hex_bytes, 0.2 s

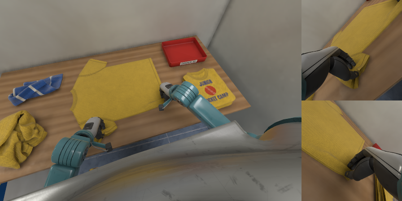R 70 549 314, 0 100 1, -31 -1 95, 15, tips 15 31 125, 21 60 126, 4 61 125. L -220 549 141, 1 100 0, 22 0 -98, 18, tips 15 -29 125, 21 -63 125, 4 -62 125. Base. Head -18 61. Camera 565, 0 88 48, 100 0 0

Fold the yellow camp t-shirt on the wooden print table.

7F881580B800800800F0D8008218018007D38038007DD80C7FF7D87FF800800800E567FD7DA7F580081E80080081E800800800800800800
